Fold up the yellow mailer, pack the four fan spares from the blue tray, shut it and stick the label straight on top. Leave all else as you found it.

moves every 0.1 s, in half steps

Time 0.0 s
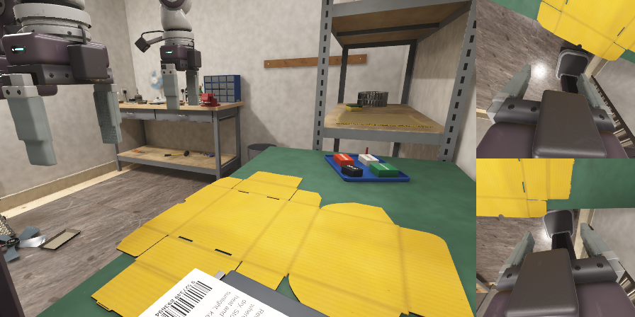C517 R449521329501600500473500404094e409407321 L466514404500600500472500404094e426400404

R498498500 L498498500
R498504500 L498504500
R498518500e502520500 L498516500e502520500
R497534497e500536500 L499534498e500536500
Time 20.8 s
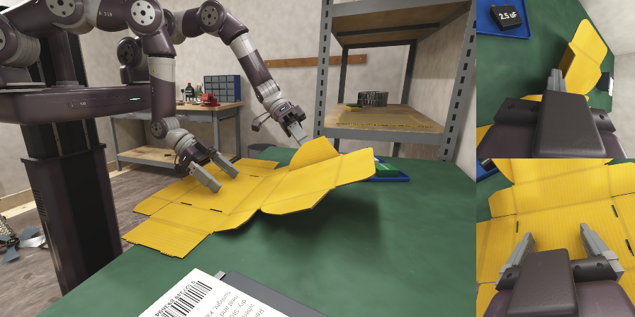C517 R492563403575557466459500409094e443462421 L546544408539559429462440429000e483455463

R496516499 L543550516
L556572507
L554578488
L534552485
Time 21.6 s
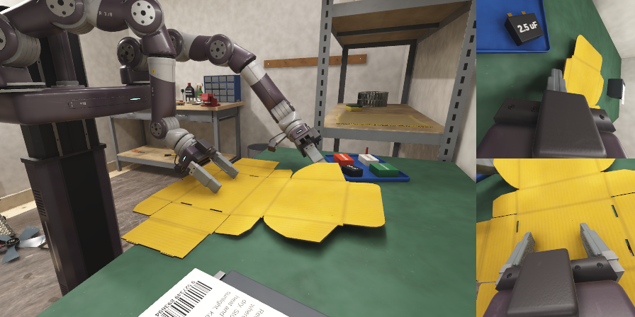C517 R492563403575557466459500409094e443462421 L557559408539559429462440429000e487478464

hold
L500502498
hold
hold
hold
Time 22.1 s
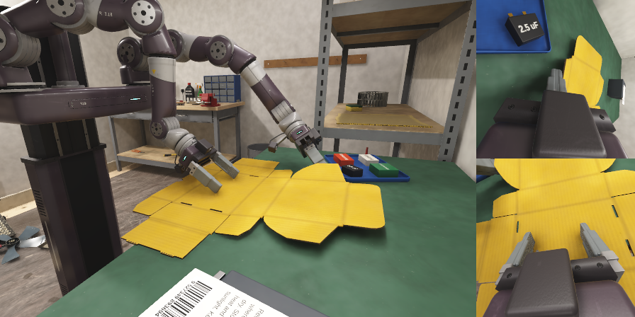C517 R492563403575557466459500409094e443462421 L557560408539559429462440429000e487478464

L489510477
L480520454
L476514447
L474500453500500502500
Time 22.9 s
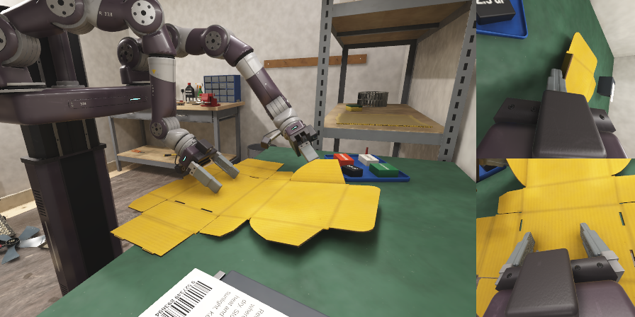C517 R492563402575557466459500409094e443462421 L550553399534559427468434432000e485470459

L464408512493508529500
L451406517497514528500
L434410517500518525500
L421420520505518522500
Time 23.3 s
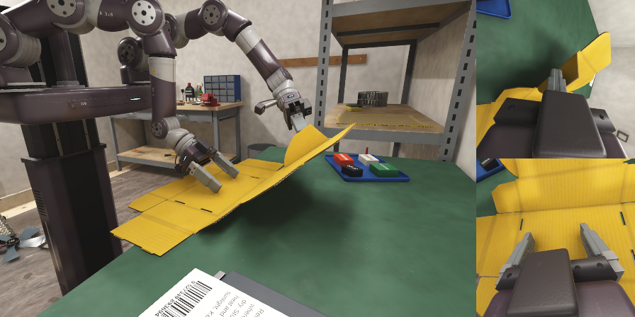C517 R492563403575557466459500409094e443462421 L540535403517562423476427436000e483452463

L409436528508518518500
L400454534509520514500
L394474539510516509500
L394492541514514503500
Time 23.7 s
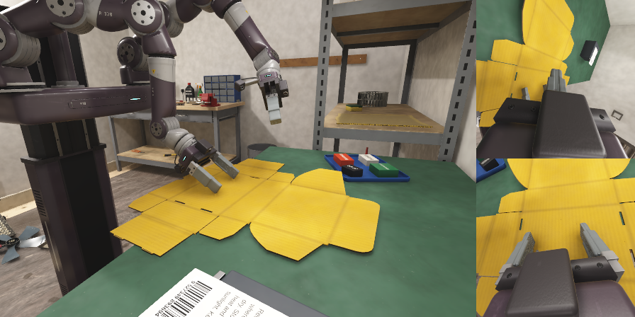C517 R492563402575557466459500409094e443462421 L520525410502568427475429434000e476435467

L394508541517512498500
L397522544519512496500
L402540543517512496500
L413550539515510497500
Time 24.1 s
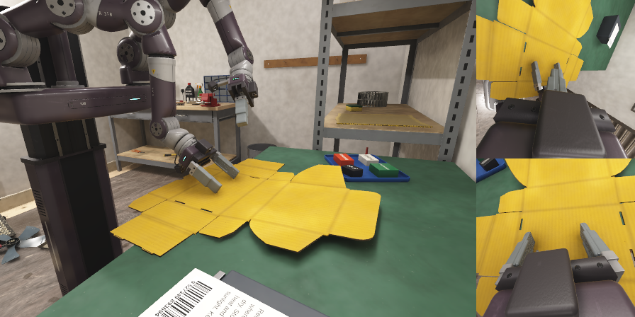C517 R492563403575557466459500409094e443462421 L499530420499576435468438428000e468426468

L443538525
hold
L521484489497500503500
L558462471493496503500
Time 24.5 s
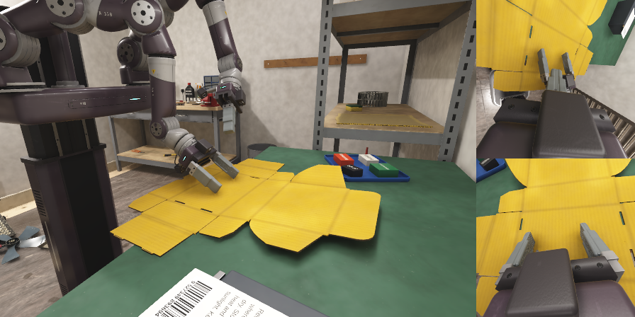C517 R492563403575557466459500409094e443462421 L493533422498578437466440427000e468426468

L581456460489492504500
L591462456485490505500
L599476456483490504500
L603490456483490502500
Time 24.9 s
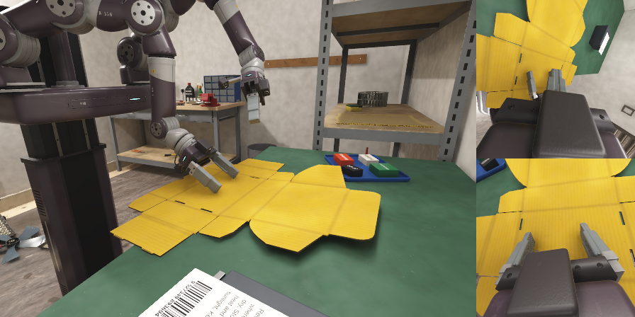C517 R492563403575557466459500409094e443462421 L509526415499572431472433431000e473430467

L603506456486488499500
L602518460487486493500
L592524485490486489500
L583520515492486490500
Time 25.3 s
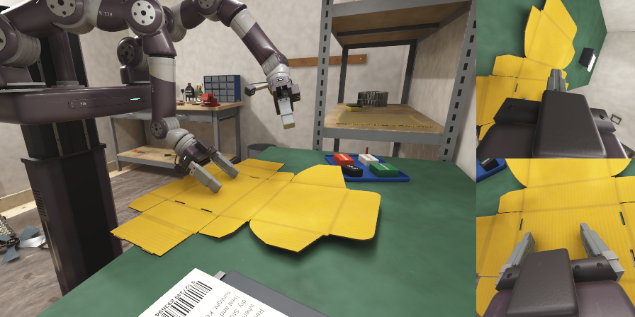C517 R492563403575557466459500409094e443462421 L531528406505565425476428435000e481445466

L574510552492488490500
R496512501 L558506575496492491500
R491488502 L516510561503502488500
R486460497503498507472 L474516531508514483500
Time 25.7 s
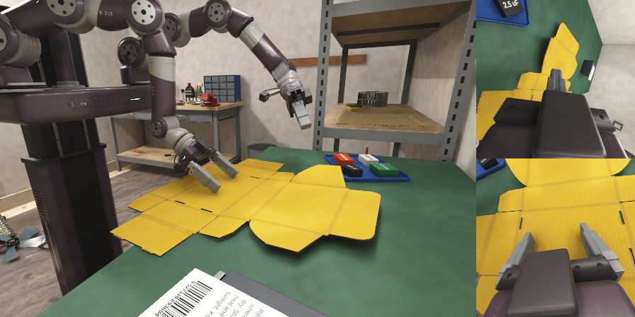C517 R491563403574558467459500409094e443461421 L544531419514562423474427436000e485450473

R484450465507490512500 L453516518512520482500
R475464430511482521460 L447514516512522482500
R472474411516478526472 L447516514512522482500
R474476412519478525460 L449520515512522482500
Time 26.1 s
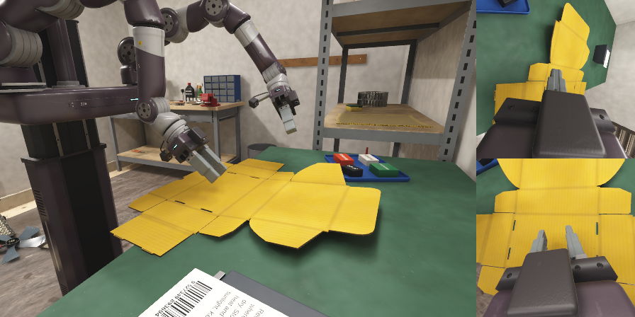C517 R487555391569569479469502405037e441446403 L534535423511567427455438436000e483445474

R474474412522480520463 L450520519512524484500
R475476416523482516500 L451518515511524486500
R484482428520484513500 L457520500512526484500
R493492443515488508500 L468520480512528484500
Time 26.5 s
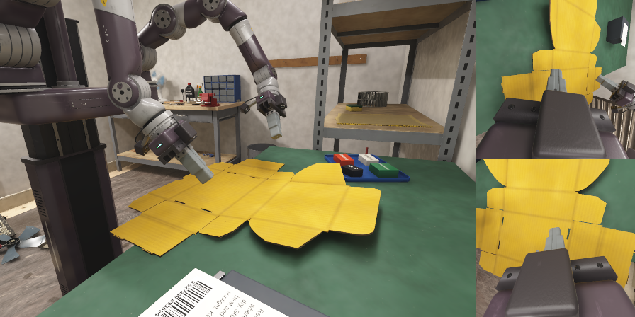C517 R483550373561579499482514403000e433437379 L525539425507572431437450441000e481443474

R499498452513490505500 L474520471512528484500
R502498455514490503500 L476518472512528484500
R504500456514490503500 L473518473511528486500
R506502456514490501500 L473518473510528486514
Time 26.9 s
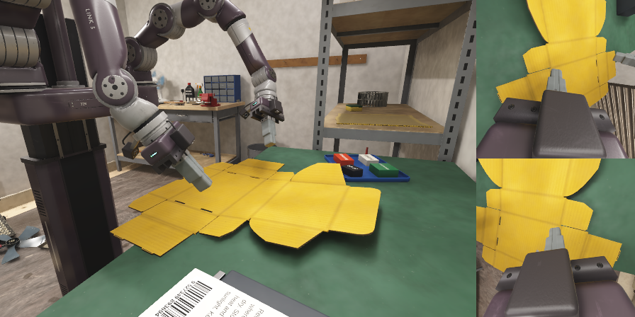C517 R483550363558581512488523403000e429438367 L520544419501577437421462452000e480444468

R506502456516490502500 L473518473510530486500
R507502452516490500500 L473518473510530486512
R513502437523486497500 L474518471510530486500
R517504420530484495500 L473518473510530486504
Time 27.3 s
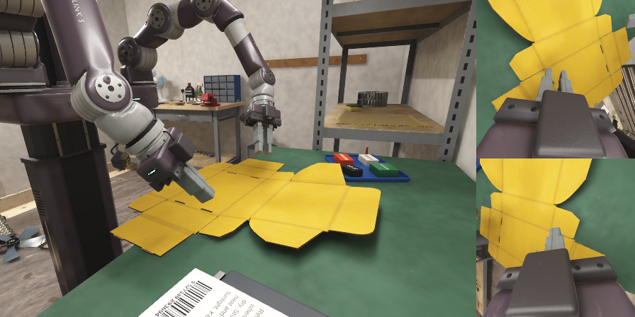C517 R485551354557579524495533406000e427445356 L515548414497581442410473467017e479445461

R513506409532484493500 L475518474510532486500
R512504414531486491500 L475518474510532486503
R504502449520492494500 L475518474509532488500
R499500485 L473518473509532488504
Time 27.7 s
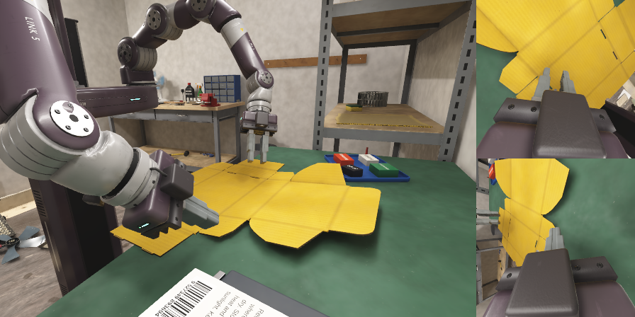C517 R488552334555568549507554416000e422464343 L510553406492586450401486491024e477448455

R501496504 L474516478507534487500
L474516478507534489503
L475518476509534490500
L475518474509534490505
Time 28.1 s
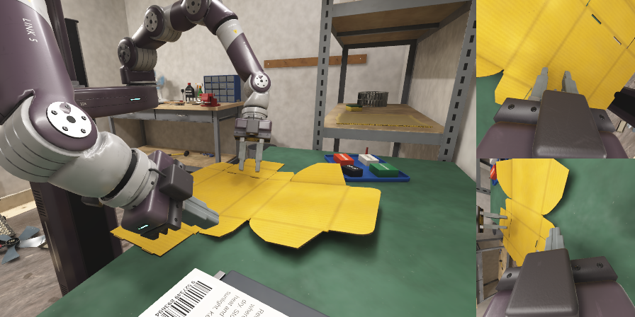C517 R489552335556567548507554416000e422464343 L505556401488590458401494516031e475451448

L475518474507534489500
L477518476507534489500
L479520483504528493500
L487522487503520495500
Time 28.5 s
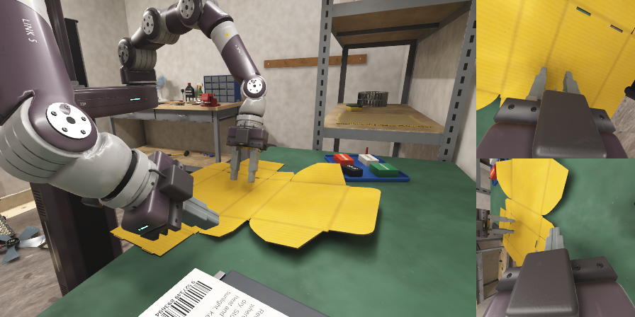C517 R489552335556567548507554416000e422464343 L500561395485593466408499538036e473455442

L491526494
L496526499
L497516503
hold
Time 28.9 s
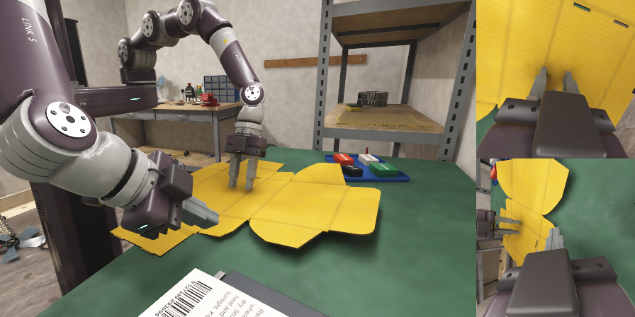C517 R488552335556567548507554416000e422464343 L499565394485593467409501542035e473458440

hold
hold
R490496535486506505522 L502478509
R480496569473514510540 L505448514500498502500
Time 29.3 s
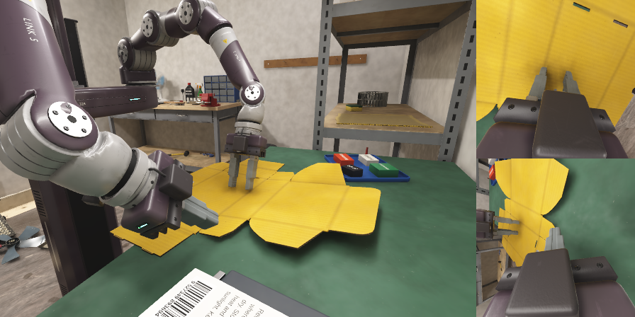C517 R488552337556569545505552414008e423460344 L499564394485594468409500542036e473457441

R469492587469518511535 L513444522495486503500
R465490586471518510527 L515464530493472504500
R471494569476514507500 L519476531491464504500
R480498551483512504500 L522480528490464506500
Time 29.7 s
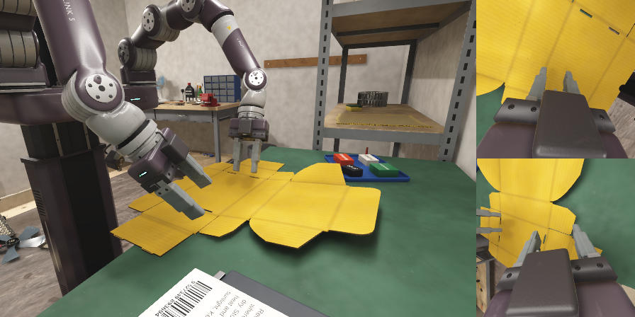C517 R482551354556580522491532406066e426442358 L503555400489591461404499526036e473449446

R484498541485510503500 L523482526490466506500
R485496539485510501520 L520480527490466506500
R486496542488510499500 L520478529490466508500
R486496544488510499500 L520478529488466507500
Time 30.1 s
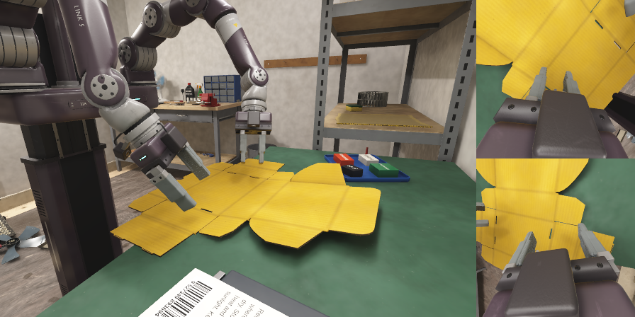C517 R480551361557582510484523404086e428437367 L507551404494588453400496504036e475445453

R488496542486510499500e519488543 L520480529488466507500e502494517
R490496543484512496508 L520480529488466507500
R500502553483516494500 L520480529488468509500
R510510564480520491500 L520482529488470509500
